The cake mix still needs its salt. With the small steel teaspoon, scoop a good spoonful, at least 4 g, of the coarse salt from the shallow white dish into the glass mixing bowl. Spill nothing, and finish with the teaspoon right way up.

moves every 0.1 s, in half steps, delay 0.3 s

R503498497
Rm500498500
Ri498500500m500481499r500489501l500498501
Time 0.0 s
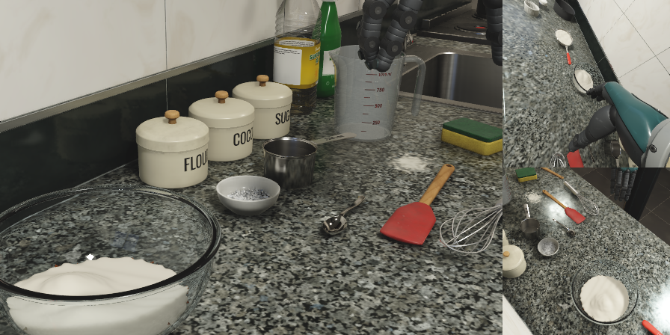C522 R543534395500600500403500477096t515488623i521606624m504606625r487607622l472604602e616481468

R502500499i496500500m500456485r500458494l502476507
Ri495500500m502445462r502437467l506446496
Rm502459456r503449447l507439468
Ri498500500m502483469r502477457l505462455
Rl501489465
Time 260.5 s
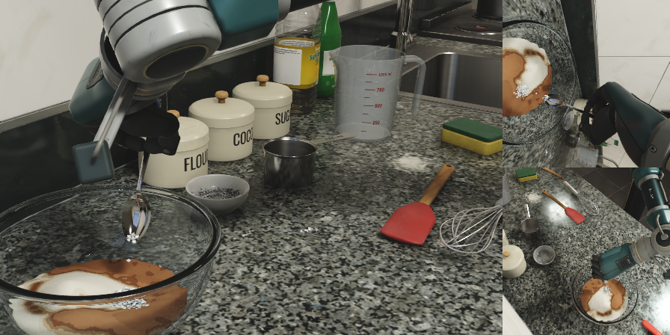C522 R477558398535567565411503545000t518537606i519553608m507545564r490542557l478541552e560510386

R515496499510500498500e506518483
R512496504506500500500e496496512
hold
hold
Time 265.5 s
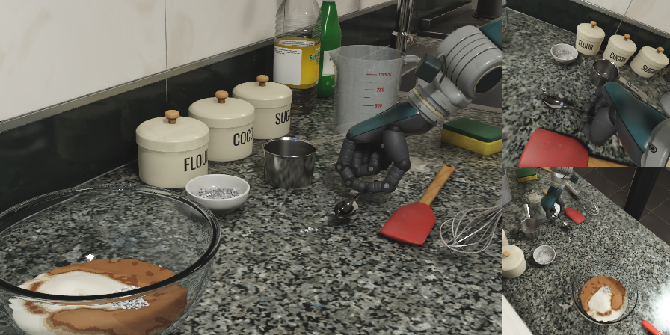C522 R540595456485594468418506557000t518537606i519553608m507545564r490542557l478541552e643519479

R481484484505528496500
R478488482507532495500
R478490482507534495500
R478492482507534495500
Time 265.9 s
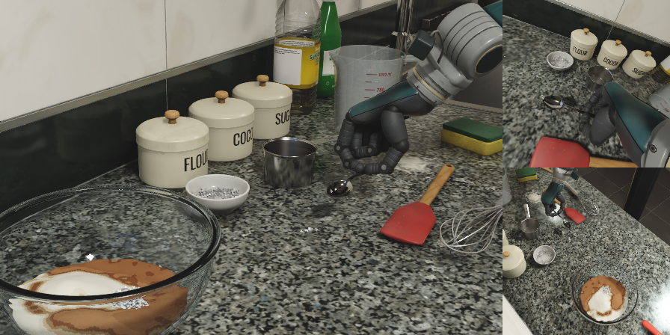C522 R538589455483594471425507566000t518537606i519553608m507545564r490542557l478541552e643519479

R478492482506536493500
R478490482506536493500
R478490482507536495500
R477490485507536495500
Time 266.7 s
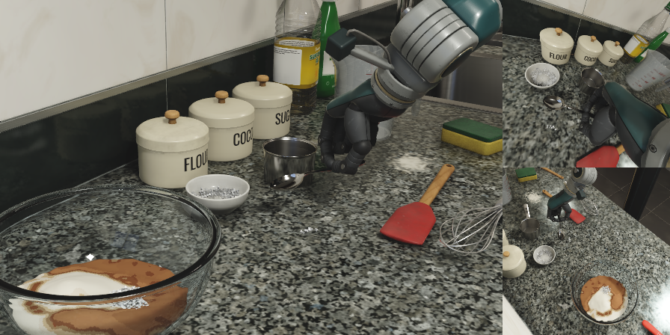C522 R528585449480597490469504595000t518537606i519553608m507545564r490542557l478541552e614514473

R468488501504528477500e432480455
R468488506504526475500e432478449
R468486506504524475500e432488444
R470486505504524475500
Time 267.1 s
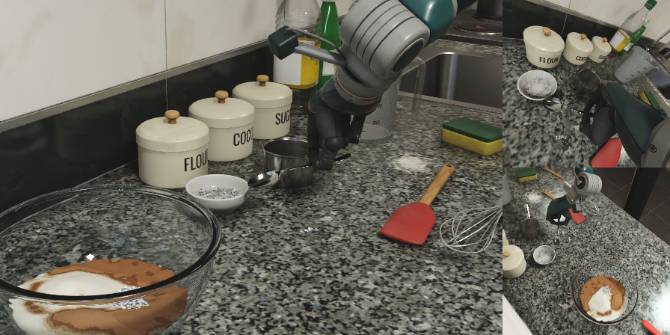C522 R522583448489599497493502600000t517537606i519553608m507545564r490542557l478541552e599510466

R472488506502522478500
R480490503502516482500
R488492502502510489500
hold
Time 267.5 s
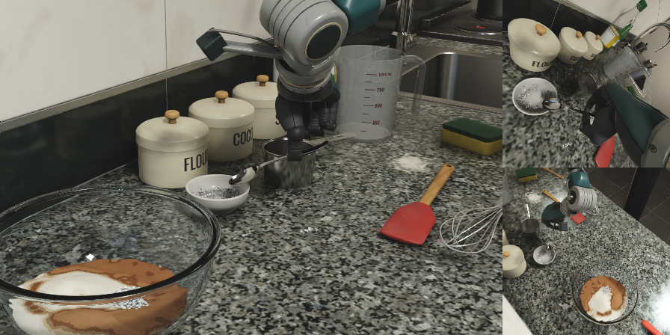C522 R515581449508600499512500599000t517537606i519553608m507545564r490542557l478541552e585507454

hold
R504498499
hold
hold
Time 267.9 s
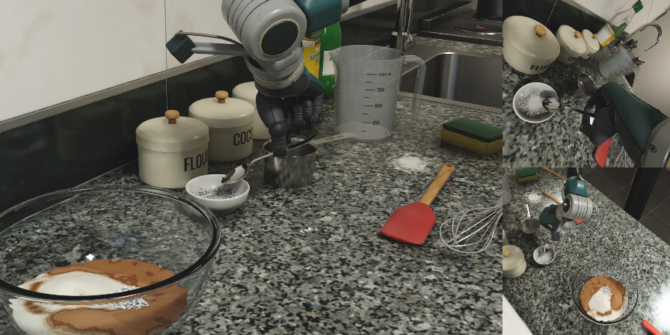C522 R513580450515599499518498598000t517537606i519553608m507545564r490542557l478541552e578508447

R499498498500498494500
R496496500499496485500
R492492501499494475500
R490492502499492468500
R490492502498490467500
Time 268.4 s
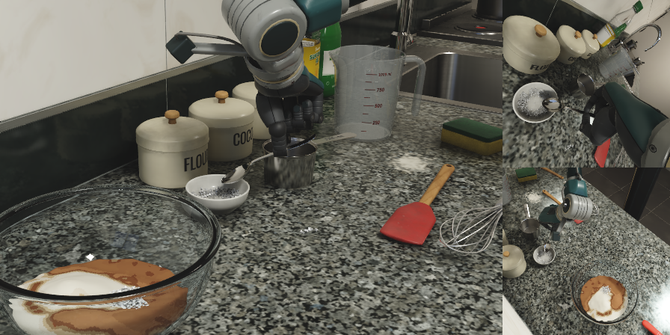C522 R512580450517599499518498598000t517537606i519553608m507545564r490542557l478541552e578508446

R490492502498490467500
R494496500500492470500
R499504496500494478500
R500510496
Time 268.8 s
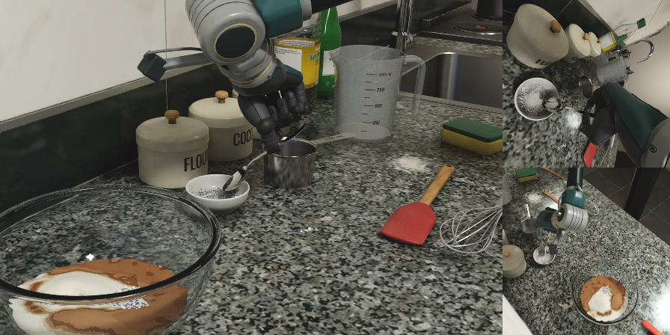C522 R510578450538592499511497599000t517537606i519553608m507545564r490542557l478541552e570511435

R501514497499498503500
R496516500499498515500
R490516502499498526500
R485512501499498526500t502504498
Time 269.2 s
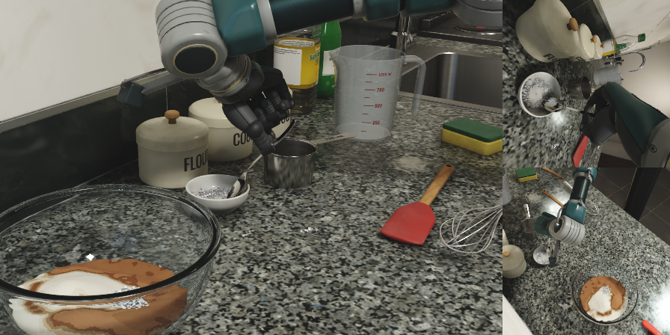C522 R509579450553585500507496600000t517537606i519553608m507545564r490542557l478541552e564518422

R484508502498498522500
R489508504496496525500
R500512506498496529500e527480554
R508512505497498531500
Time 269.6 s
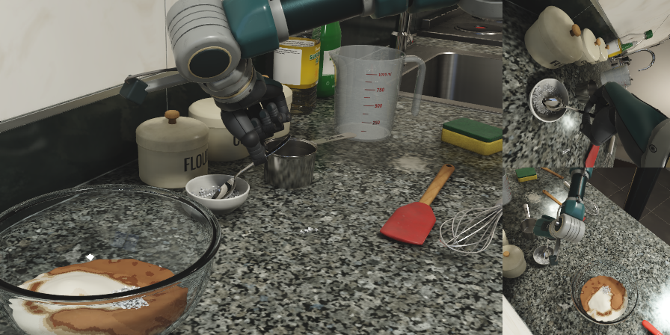C522 R506583451540592500505498600000t517537606i519553608m507545564r490542557l478541552e567516429

R509512501495498532500
R510512498495498532500
R510514498497500531500
R510512498497502531500
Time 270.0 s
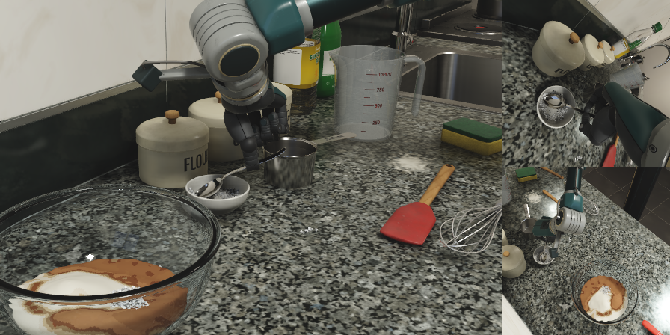C522 R504586452521598499503501600000t518537606i519552608m507545564r490542557l478541552e573512439

R510512498497502531500e535496536
R512512498496502534500
R514514497496504536500
R516510496496506536500
